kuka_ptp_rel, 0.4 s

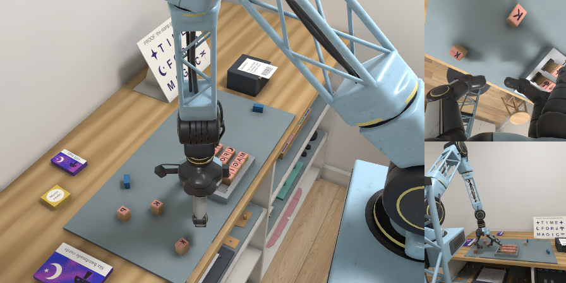R joints 3 42 -12 134 56 8 3, 492 -119 68, 0 -4 -100, 33 -94 4, 35, tips 0 -30 158, 30 125 157, 0 28 160, -30 124 157. Torso joints 662. Base. Camera 199 599 996, 26 -69 -67, -94 -35 0

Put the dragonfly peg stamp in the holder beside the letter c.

PTP_REL {A1 -13.91, A2 2.06, A3 -6.74, A4 -0.33, A5 10.44, A6 4.56, A7 25.11}
GRIP(34.9)
